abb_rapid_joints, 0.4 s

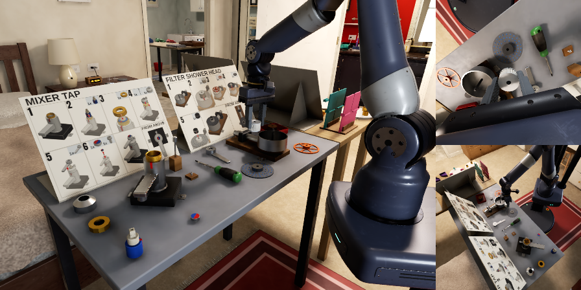R joints 45 29 92 1 59 7, 363 -297 953, 1 1 -100, 79 62 1, 40. Torso joints 480. Base. Camera 384 623 1271, 10 -91 -40, -99 -11 1
MoveAbsJ [44.8,28.9,91.9,0.7,58.9,6.6], vmax, fine, tool0;
g_MoveTo 40.5;
Set_torso [480.1];
Set_base [0.0,0.0,0.0];

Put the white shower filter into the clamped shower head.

MoveAbsJ [57.5,32.2,86.8,0.5,60.5,1.1], vmax, fine, tool0;
g_MoveTo 31.6;
